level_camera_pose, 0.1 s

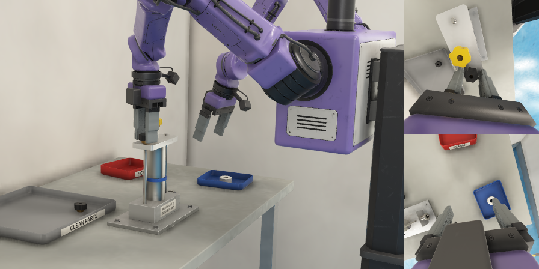R 30 365 1875, -28 94 19, 57 0 82, 94. L -124 313 1549, 0 100 0, 62 0 -79, 36. Base. Camera 1348, 1 19 98, 100 -3 0
R507591719472594519557500582094 L469578637500600500562500421036 B500500500

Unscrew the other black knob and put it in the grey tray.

L469578637500600500503500400036
